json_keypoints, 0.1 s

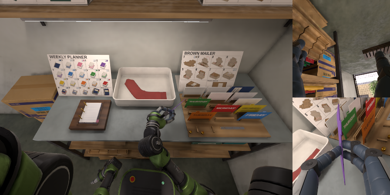R 441 -88 970, 69 -62 -37, -72 -66 -23, 0, tips 0 -5 144, 12 7 146, -12 7 146. L 159 365 461, 9 49 -87, -89 44 16, 126, tips 0 75 145, 12 -74 147, -12 -74 147. Base. Head 6 53. Camera 105 8 1522, 60 6 -80, 10 -100 0
{"right": {"points": [358.7, -13.2, 1015.0, 448.2, -81.5, 972.4, 433.8, -94.6, 967.9], "thumb": [0.0, -5.4, 144.5], "index": [11.5, 7.4, 146.3], "middle": [-11.5, 6.7, 146.5]}, "left": {"points": [148.3, 306.2, 564.4, 94.3, 397.1, 471.9, 223.8, 333.5, 449.1], "thumb": [0.0, 75.2, 145.4], "index": [11.5, -74.1, 146.5], "middle": [-11.5, -74.1, 146.5]}, "base": [0.0, 0.0, 0.000], "head": [0.099, 0.919]}

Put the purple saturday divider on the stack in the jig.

{"right": {"points": [338.4, 26.9, 994.4, 443.9, -27.9, 975.1, 432.9, -44.4, 972.1], "thumb": [0.0, 16.8, 131.4], "index": [11.5, -10.2, 137.7], "middle": [-11.5, -12.6, 136.8]}, "left": {"points": [148.4, 306.3, 564.3, 94.4, 397.1, 471.8, 223.9, 333.5, 449.0]}, "base": [0.1, 0.1, 0.000], "head": [0.097, 0.919]}
